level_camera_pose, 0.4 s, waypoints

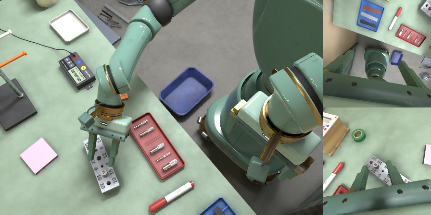R -150 739 223, -20 72 -66, -96 0 29, 44. L 170 515 170, 0 100 0, -69 0 72, 110. Camera 837, 0 90 44, 100 0 0
R462685306480572434404500529044 L542629292500600500431500572110

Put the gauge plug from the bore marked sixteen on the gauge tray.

R463697301479571433404499529044 L542629293
